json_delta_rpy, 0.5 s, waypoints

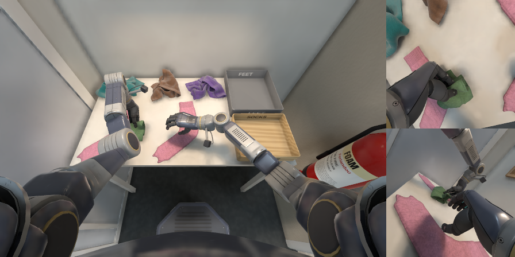R 494 89 865, 12 56 -82, 17 80 57, 50, tips 15 14 125, 21 79 126, 4 79 125, -13 80 122, -27 82 110. L 542 287 845, -66 -9 -75, -74 -10 67, 6, tips 14 -30 126, 21 -49 125, 4 -54 125, -13 -49 122, -28 -50 109. Base. Head 0 58. Camera 103 0 1508, 53 0 -85, 0 -100 0

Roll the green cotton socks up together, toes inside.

{"right": {"position": {"x": -0.1, "y": -0.2, "z": 0.1}, "grip": 0.52, "thumb": {"thumb_x": 0.1, "thumb_y": 0.1, "thumb_z": 0.0}, "middle": {"middle_x": 0.1, "middle_y": 0.2, "middle_z": -0.1}, "little": {"little_x": 0.1, "little_y": 0.2, "little_z": 0.0}}, "left": {"position": {"x": 3.8, "y": 0.4, "z": 1.5}, "rotation": {"roll": 0.5, "pitch": -1.5, "yaw": 0.0}, "grip": 0.23, "thumb": {"thumb_x": 1.0, "thumb_y": 1.0, "thumb_z": -1.0}, "index": {"index_x": 0.0, "index_y": -17.8, "index_z": -1.1}, "middle": {"middle_x": 0.3, "middle_y": -11.4, "middle_z": 0.4}, "ring": {"ring_x": 0.0, "ring_y": -15.2, "ring_z": -0.2}, "little": {"little_x": 0.8, "little_y": -16.4, "little_z": -0.1}}, "base": {"forward": 0.2, "left": 0.0, "turn_left": 0.0}}
